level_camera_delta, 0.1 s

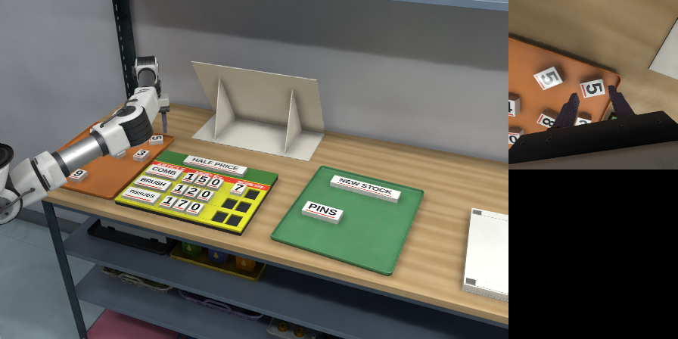R -340 869 1581, 0 100 1, 99 0 17, 54. Base. Camera 1801, -1 55 84, 100 1 0

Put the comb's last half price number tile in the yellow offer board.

R499511500 B500500500
